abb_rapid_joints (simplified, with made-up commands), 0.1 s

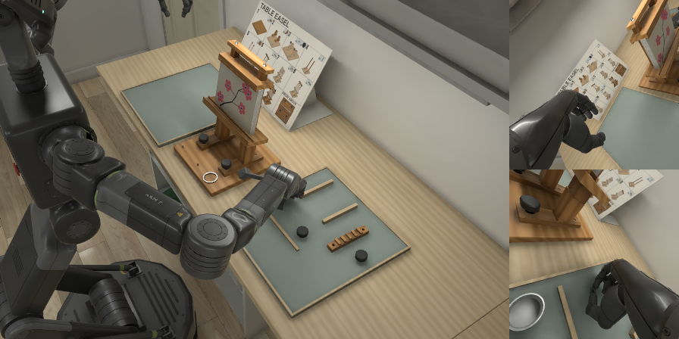R joints 74 66 -90 96 89 -38 -12, 494 -303 888, 0 0 -100, 78 63 0, 3, tips 17 34 106, 19 59 108, 7 44 65, -10 41 58, -21 40 53. L joints 116 66 -91 90 103 -75 -4, 497 343 1191, 0 0 -100, -87 50 0, 37, tips 15 -21 124, 21 -73 125, 4 -73 125, -12 -73 122, -27 -75 109. Torso joints 328. Base. Camera -40 -1010 1887, 37 61 -70, 85 -53 0
T_ROB_R: MoveAbsJ [74.2,65.8,-90.4,95.8,88.5,-38.4,-11.9], v10, fine, tool0;
T_ROB_R: g_MoveTo 2.6;
T_ROB_R: Set_thumb [17.4,33.6,106.2];
T_ROB_R: Set_index [18.7,58.6,108.0];
T_ROB_R: Set_middle [6.7,43.9,65.2];
T_ROB_R: Set_ring [-9.5,41.0,58.4];
T_ROB_R: Set_little [-21.4,40.2,52.6];
T_ROB_L: MoveAbsJ [116.0,66.0,-91.2,90.4,102.9,-74.5,-3.7], v10, fine, tool0;
T_ROB_L: g_MoveTo 36.8;
T_ROB_L: Set_thumb [15.0,-21.1,124.3];
T_ROB_L: Set_index [21.0,-72.9,125.4];
T_ROB_L: Set_middle [3.7,-72.8,125.4];
T_ROB_L: Set_ring [-12.0,-73.4,121.8];
T_ROB_L: Set_little [-27.2,-75.2,109.5];
Set_torso [328.5];
Set_base [0.0,0.0,0.0];

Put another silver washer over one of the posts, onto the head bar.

T_ROB_R: MoveAbsJ [76.3,66.7,-89.5,99.6,87.1,-41.1,-8.0], v200, fine, tool0;
T_ROB_R: g_MoveTo 0.0;
T_ROB_R: Set_thumb [17.7,37.3,104.8];
T_ROB_R: Set_index [19.2,55.4,106.3];
T_ROB_R: Set_middle [6.7,44.8,64.6];
T_ROB_R: Set_ring [-10.5,41.9,57.6];
T_ROB_R: Set_little [-21.1,40.2,52.5];
T_ROB_L: g_MoveTo 37.1;
T_ROB_L: Set_thumb [14.9,-21.2,124.3];
T_ROB_L: Set_index [21.0,-72.3,125.4];
T_ROB_L: Set_ring [-11.9,-73.8,121.9];
T_ROB_L: Set_little [-27.6,-75.0,109.4];
Set_base [-0.2,0.1,0.0];
